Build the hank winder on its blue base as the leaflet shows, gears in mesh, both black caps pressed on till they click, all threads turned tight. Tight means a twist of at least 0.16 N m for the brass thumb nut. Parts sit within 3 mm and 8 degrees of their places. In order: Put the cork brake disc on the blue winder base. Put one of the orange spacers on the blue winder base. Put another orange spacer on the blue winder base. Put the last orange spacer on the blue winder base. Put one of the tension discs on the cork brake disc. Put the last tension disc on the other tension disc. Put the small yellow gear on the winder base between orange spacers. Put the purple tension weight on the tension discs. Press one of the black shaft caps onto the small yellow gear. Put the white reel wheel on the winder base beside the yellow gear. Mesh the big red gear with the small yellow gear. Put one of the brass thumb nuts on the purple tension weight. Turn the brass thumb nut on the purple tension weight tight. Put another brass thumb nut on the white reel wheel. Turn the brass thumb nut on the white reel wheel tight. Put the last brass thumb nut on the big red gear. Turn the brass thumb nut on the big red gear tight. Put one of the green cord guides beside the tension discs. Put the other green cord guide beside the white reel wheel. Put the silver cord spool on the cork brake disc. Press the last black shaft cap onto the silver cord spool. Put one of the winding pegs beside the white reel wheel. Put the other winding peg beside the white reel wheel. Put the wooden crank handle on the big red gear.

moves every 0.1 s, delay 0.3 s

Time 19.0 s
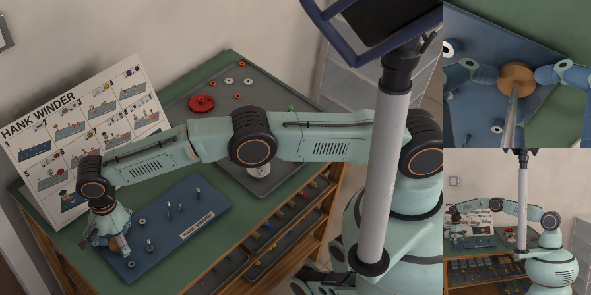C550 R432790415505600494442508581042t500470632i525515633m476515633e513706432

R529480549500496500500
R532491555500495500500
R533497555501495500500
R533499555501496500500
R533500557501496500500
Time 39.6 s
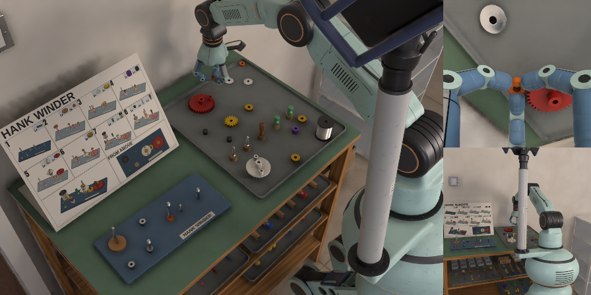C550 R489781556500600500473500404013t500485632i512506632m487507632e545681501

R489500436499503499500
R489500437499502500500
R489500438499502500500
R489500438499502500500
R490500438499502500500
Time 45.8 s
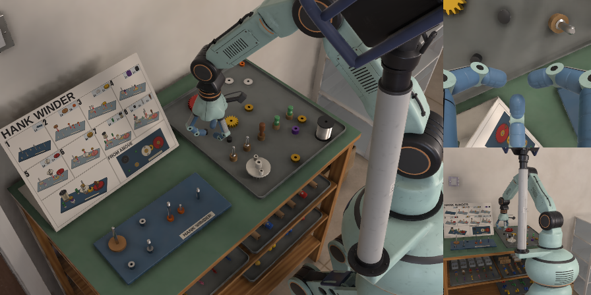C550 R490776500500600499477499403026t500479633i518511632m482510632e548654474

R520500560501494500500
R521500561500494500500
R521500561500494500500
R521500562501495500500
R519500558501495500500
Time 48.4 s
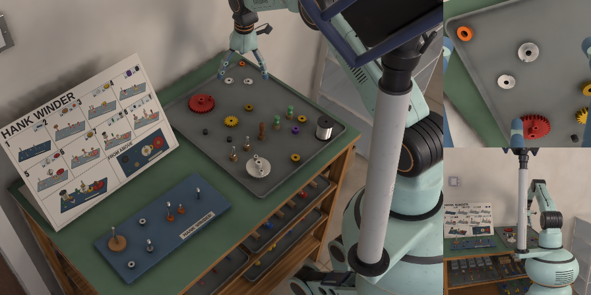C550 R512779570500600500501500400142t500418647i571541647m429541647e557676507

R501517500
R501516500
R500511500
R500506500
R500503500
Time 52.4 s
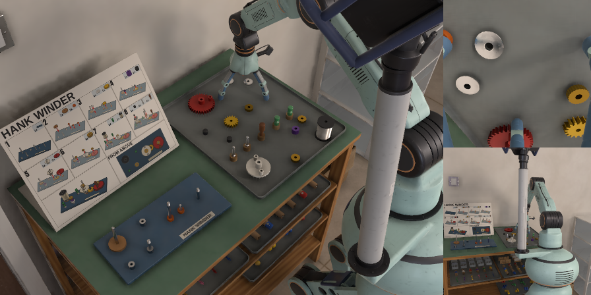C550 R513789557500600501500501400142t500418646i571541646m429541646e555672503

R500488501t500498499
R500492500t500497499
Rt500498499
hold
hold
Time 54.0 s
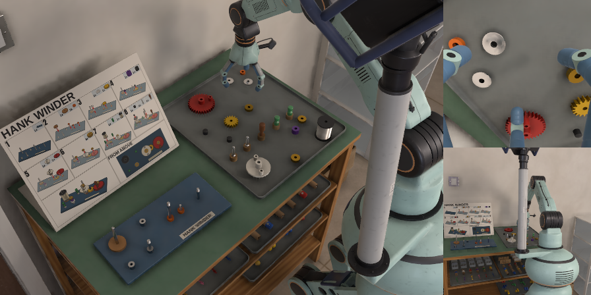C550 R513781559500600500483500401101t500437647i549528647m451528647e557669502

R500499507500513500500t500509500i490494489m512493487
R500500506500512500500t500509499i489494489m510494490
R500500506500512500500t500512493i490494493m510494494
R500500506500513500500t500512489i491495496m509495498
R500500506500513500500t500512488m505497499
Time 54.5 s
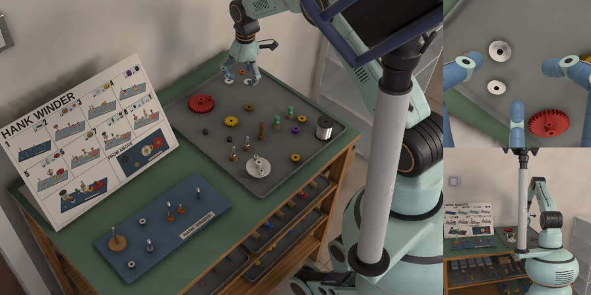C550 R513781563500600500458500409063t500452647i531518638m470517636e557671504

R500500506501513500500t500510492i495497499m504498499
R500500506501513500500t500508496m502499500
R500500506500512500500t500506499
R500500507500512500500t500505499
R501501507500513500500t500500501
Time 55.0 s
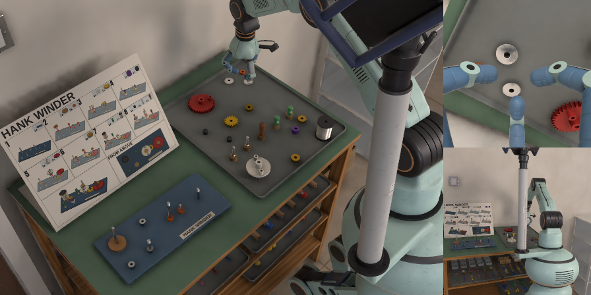C550 R513781566500600500438500422035t500471633i520512632m480512632e557673505

R501500506500513500500t500503500
R500500506500513500500
R500500506500512500500
R500500507500513500500
R501500506500513500500
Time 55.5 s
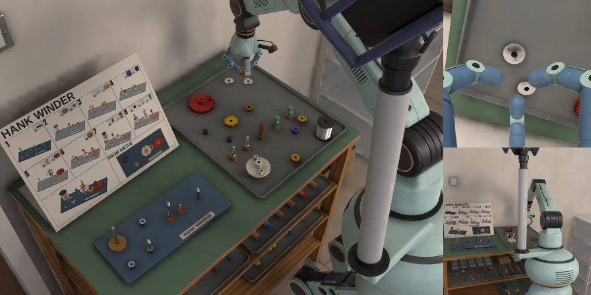C550 R513781569500600500422500437030t500475633i519511632m481511633e557675507

R500500506500513500500
R500500506500512500500
R500500506500512500500
R500500506500513500500
R500500506500513500500
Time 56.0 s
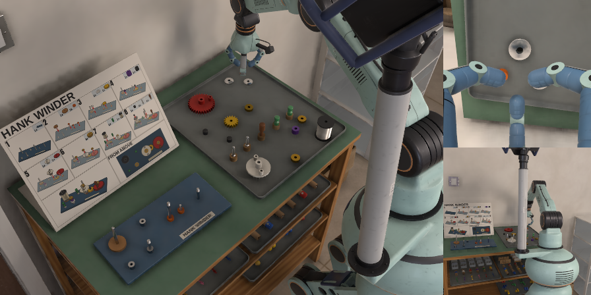C550 R513781573500600500409500460028t500478633i519511632m481511633e557678509

R500500507500513500500
R501500507500512500500
R501501506500512500500
R500507505500510500500
R500513504501508500500
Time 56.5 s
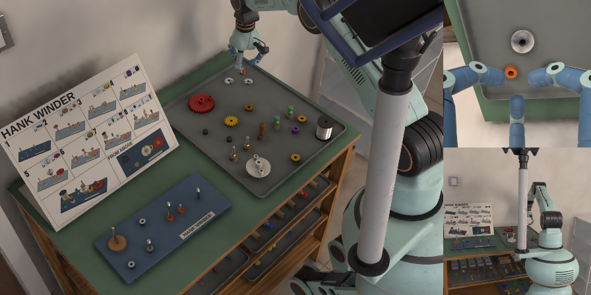C550 R513781576500600500402500480028t500478633i519511632m481511633e557681511

R500517502
R500516500500501500500
R500510500
hold
hold
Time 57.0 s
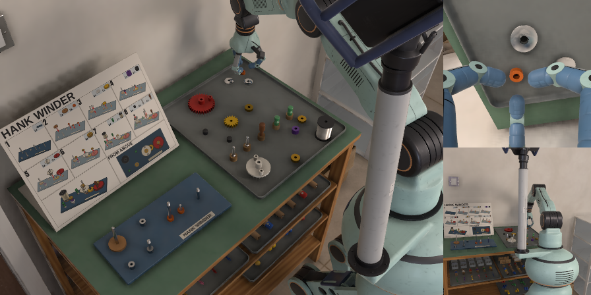C550 R513787578500600500400500496028t500478633i519511632m481511633e557685513

hold
R500501500m501500500
R500502501t500502499i497498499m504498498
R501504503t500500499i500500501m501500500
R501505503t500503499i497498499m504498498
R501505503t500500501i501501501m499500501
R501504503t500500501
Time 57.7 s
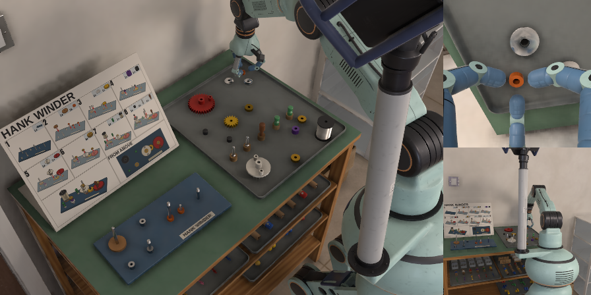C550 R513789578500600500400500496027t500478632i518510632m482511632e556687513

R501505502m498501501
R500506501
R500506500
R500505500
R500503500
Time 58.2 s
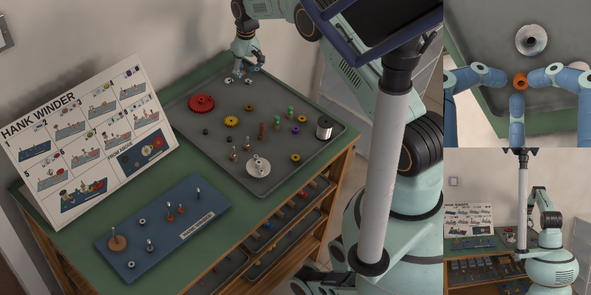C550 R514791580500600500400500496025t500479633i518511633m483510632e556690514

hold
hold
Rt500506500i496497500m504497500
hold
Ri495497500m504497500
Rt500504500i495497500m505498500
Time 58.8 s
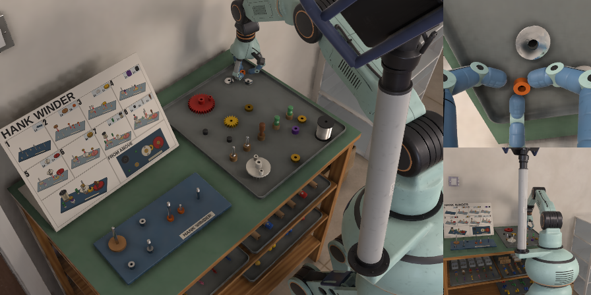C550 R514794580500600500400500496026t500479633i518511633m482510633e556691515

Rt500504500i495498500m505498500
Rt500499499i499500499m501500499
R500501500t500501498i496498497m503498497
Rt500503497i493496495m506497495
Rt500505497i492496495m507496495
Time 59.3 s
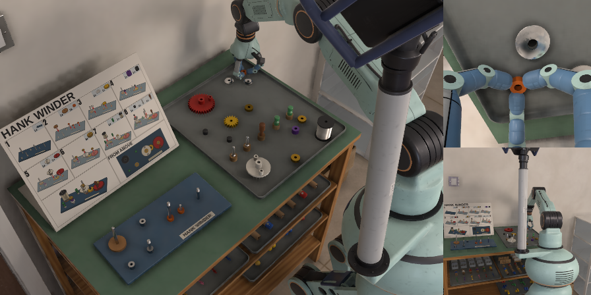C550 R514793580500600500400500496015t500485633i514508633m487507633e556691515

hold
R500495500
R500487499t500503498
R498476492500499500500
R495464481500497500500
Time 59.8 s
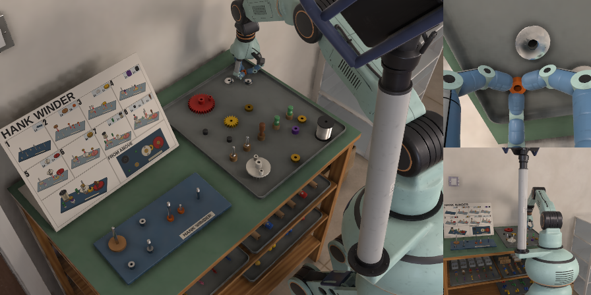C550 R514794580500600500400500496013t500486632i513507632m487506632e556691515

R491464468500494500500
R488475454500491499500
R485486445499489499500
R485495442499488500500
R484499442499488500500
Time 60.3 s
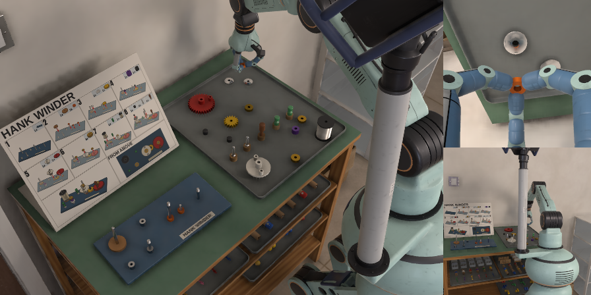C550 R512782574499600501400499493013t500486632i513507632m487506632e557677508

R484500441499488500500
R484500441499488500500
R485500442499488500500
R485500442499488499500
R484500441500488500500
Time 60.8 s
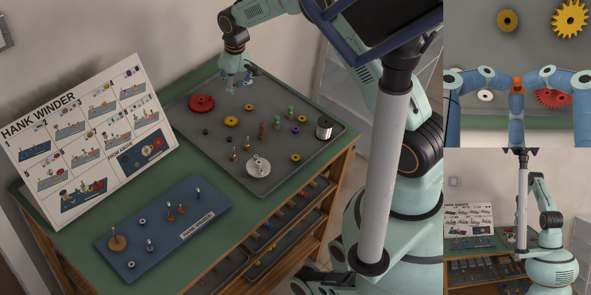C550 R505776544500600500404500472013t500486632i513507632m487506632e554661492

R484500442500489500500i494495495m507498496
R485500441499489500500
R485500442499488500500
R484500442499488500500
R484500441499488500500
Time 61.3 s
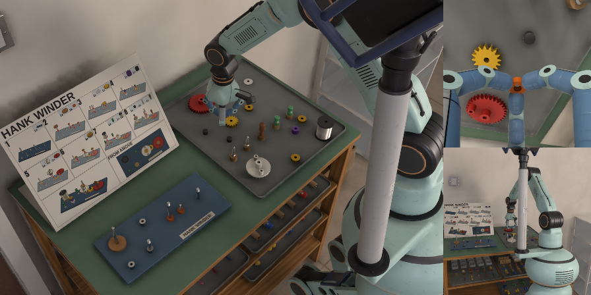C550 R496776509500600501413500450013t500486632i513507632m487506632e551653478

R484500442499488500500
R484500442499488500500
R485500443499489500500
R487500448499490500500
R489500459499491500500
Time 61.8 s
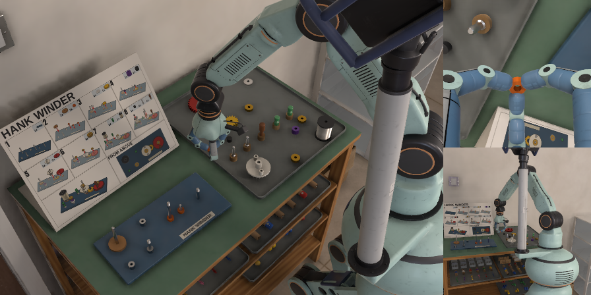C550 R488776477500600501427500432013t500486632i513506632m488507632e547651464

R493502474499494500500
R496506487i493497495m506497496
R498507496
hold
hold
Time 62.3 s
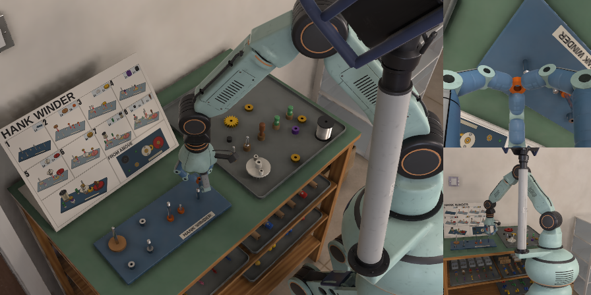C550 R482777453500600500439500421013t500486632i513506632m488507632e543652454

hold
R500501499
R499502498
R499503498
R499503498
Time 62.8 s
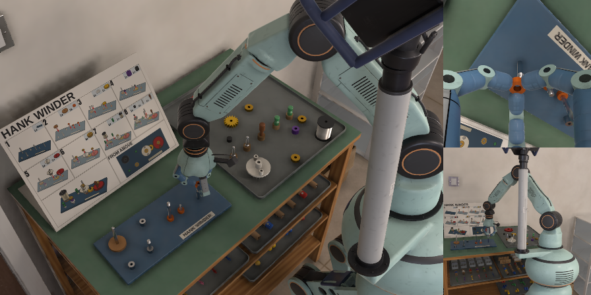C550 R482778452500600500440500420013t500486632i513506632m488506632e541653454

R500503499
R500504500
R500504500
R500504500
R500504500
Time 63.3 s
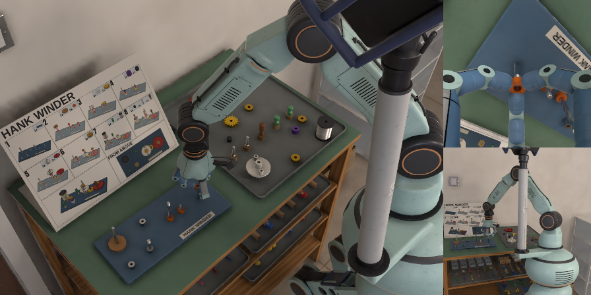C550 R481780451500600500440500420013t500486632i513506632m488506632e540653453

R500504500
hold
R500501500
hold
hold
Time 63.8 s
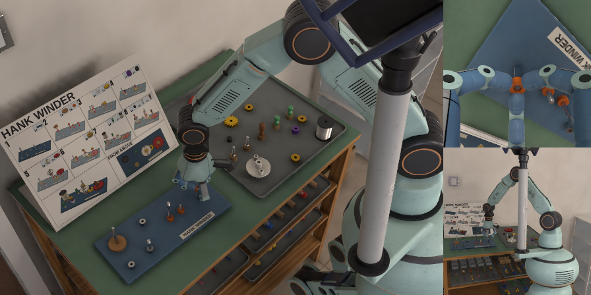C550 R481782451500600500440500420013t500486632i513506632m488506632e539655453

hold
R500504500
R500509500
R500516500
R500520500
R500517500
R500512500
R500506500
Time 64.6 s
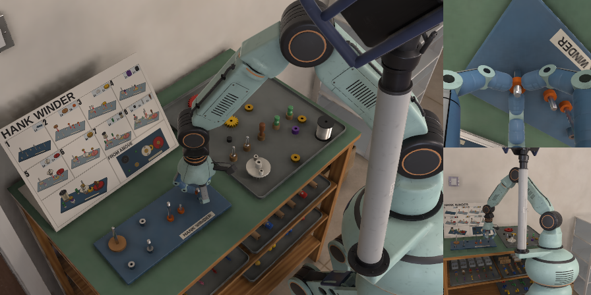C550 R481786451500600500440500420013t500486632i513506632m488506632e537657454

R500502500
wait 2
R500500500t500502499i497498498m503498498
R500499500t500500501i499500500m501500500
Rt500498500i502501500m498501500
R500497500t500496500i503502500m496502500
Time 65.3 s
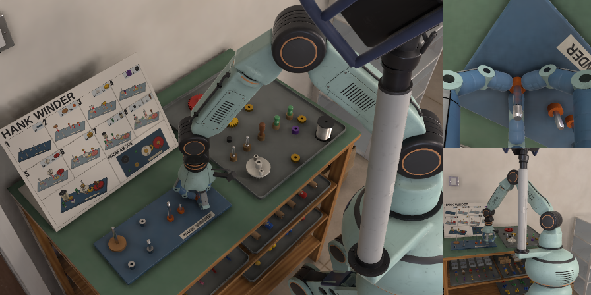C550 R481792451500600500440500420013t500486632i513506632m488506632e534660454

R500490501t500489500i509505500m490506500
R501482503t500487501i511507500m488508500
R505473513500501500500i508506500m491506500
R508468525500502500500t500496500
R513476541500504500500m499501501
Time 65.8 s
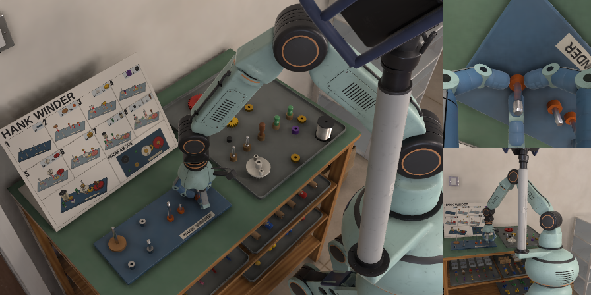C550 R481790451500600500440500420022t500480632i517509632m483508632e535659454

R517489553500505500500
R519497559500505500500
R519500559501505500500
R519500560501505499500
R519500560501505499500
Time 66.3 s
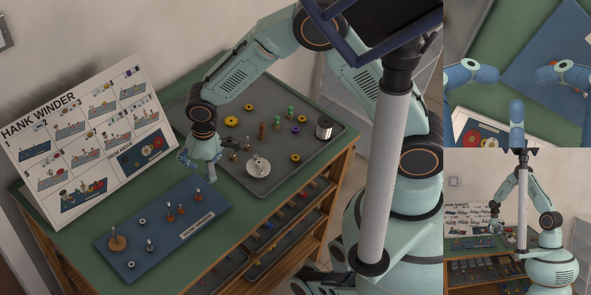C550 R487778468500600499435499424042t500471633i525515632m475514633e545651461

R519500560501505500500
R519500559500506500500
R519500559500506500500
R519500559501505500500
R519500559501505499500
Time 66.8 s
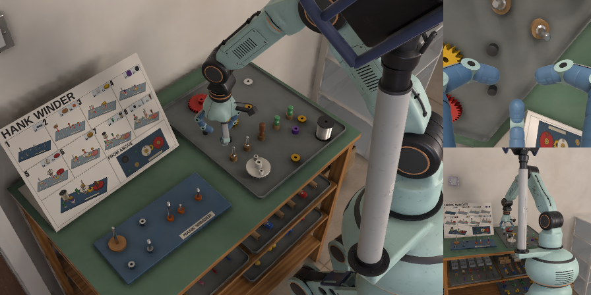C550 R495778497500600500429500429042t500471633i525515632m475514633e551652475

R519500559501505500500
R519501560501505500500
R519501559501505500500
R519501560501506500500
R518504557501506500500
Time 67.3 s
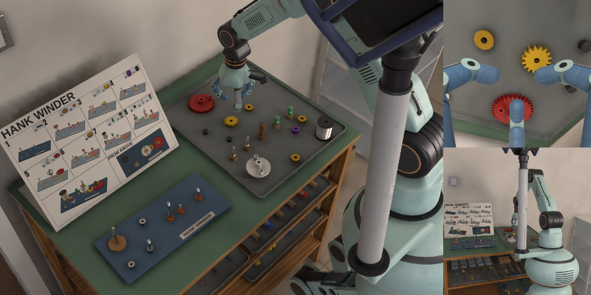C550 R505777530500600499422499437042t500471633i525515632m475514633e555658489

R515515547501504500500
R512524536501503500500
R506524520
R502519507
R500511501
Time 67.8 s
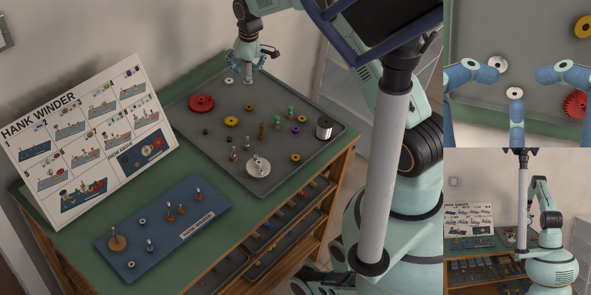C550 R516780563500600499416499445042t500471633i525515632m475514633e558670504

hold
R500500500
hold
R500501500
R500505500
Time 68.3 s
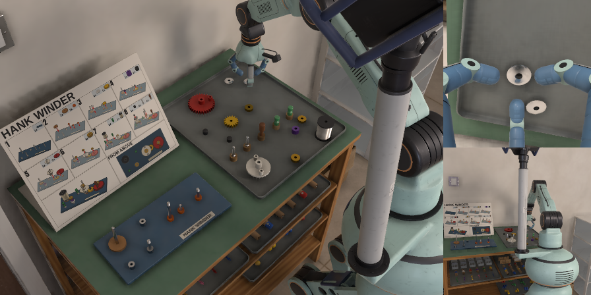C550 R517789569500600500416500446042t500471633i525515632m475514633e558677509

R501510500
R500512500
R500512501
R500507500
hold
hold
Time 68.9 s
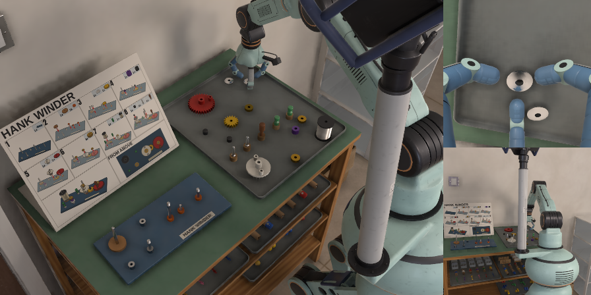C550 R518791569500600500416500446042t500471633i525515632m475514633e557679510

Rt500506500i496498500m504498500
R500501500
Ri496498500m504498500
Rt500503500i496497500m504498500
Rm504498500
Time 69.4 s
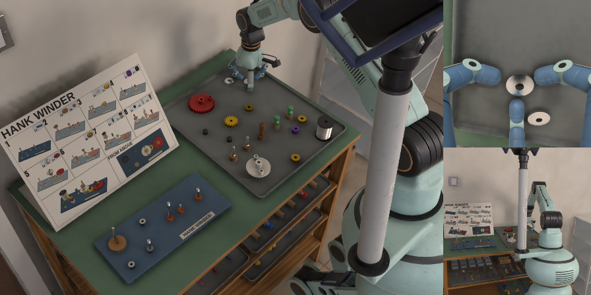C550 R518794569500600500416500446038t500474633i523514632m476514632e557680510

Rt500502500i496497500m504498500
R500501500t500503500i496498500m504498500
Rt500503500i501500500m501499500
Rt500504500i501501500m499500500
Rt500504500
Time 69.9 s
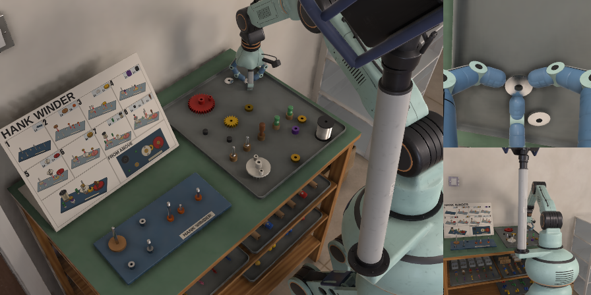C550 R518794569500600500416500446027t500478632i519511632m481511632e557680510

Rt500504500
Rt500500499i497498499m503499499
Rt500500498i495497497m506497497
hold
R500499500t500502499i495498498m505498498
R500492499
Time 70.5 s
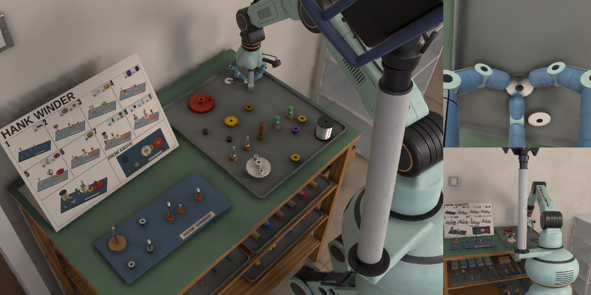C550 R518794569500600500416500446025t500483632i519511632m481511632e557680510

R499482497
R494468487
R489457475
R482452459
R478456447499501499500
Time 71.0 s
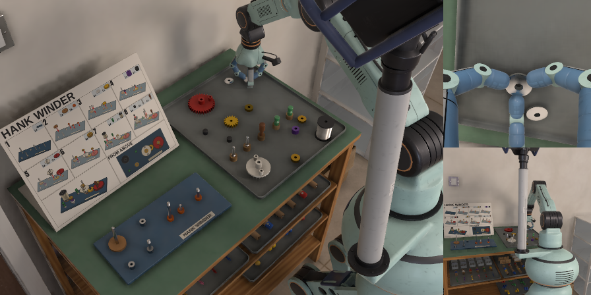C550 R517790568500600500416500446023t500482632i518510632m482510632e558677509

R475467441
R475481440
R474491440
R475497440
R474500440
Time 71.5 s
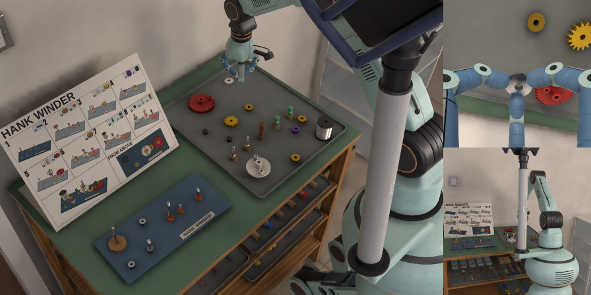C550 R508768546500600501415500447023t500482632i518510632m482510632e558658492

R475501440
R475500440
R474500440m505499498
R474500440
R475500440t500501500
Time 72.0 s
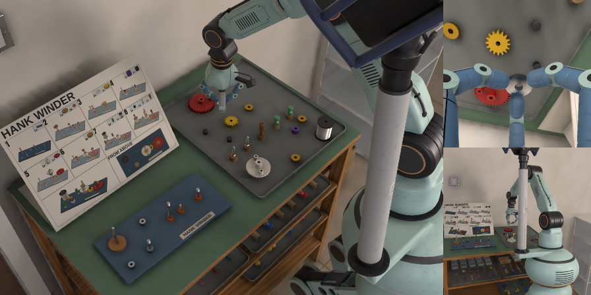C550 R495766513500600500415500447023t500482632i518510632m482510632e554651477

R475500441
R475500441500500500500
R474500441
R474501440t500501499
R474500440
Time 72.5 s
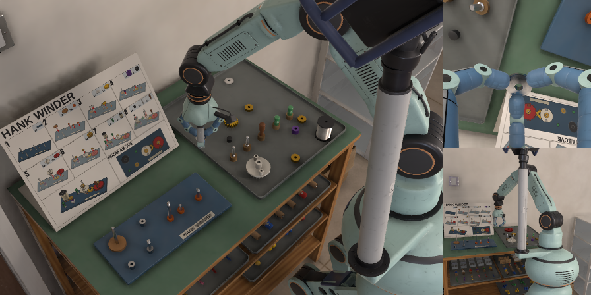C550 R482766480500600500415500447023t500482632i518510632m482510632e548650464

R475500441
R474500440499501501500
R475501441
R475502440
R475504443i495499498
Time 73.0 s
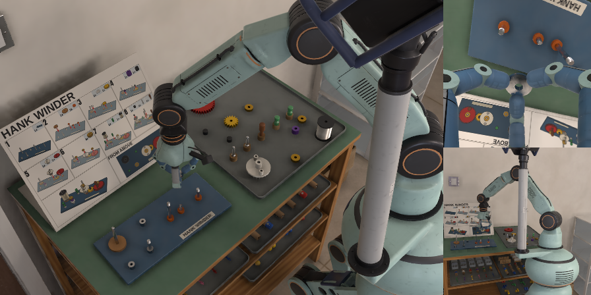C550 R469766451501600501415501447023t500482632i518510632m482510632e539654450

R479514452
R485524465
R492525480
R497519493
R499510499
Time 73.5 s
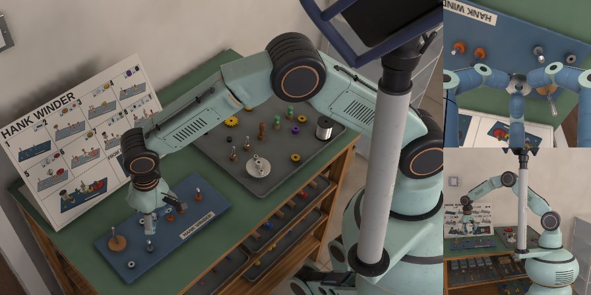C550 R456769417500600500415501448023t500482632i518510632m482510632e530664435

hold
R500500500
Ri494499497
Rm505498497
R500501499501500499500
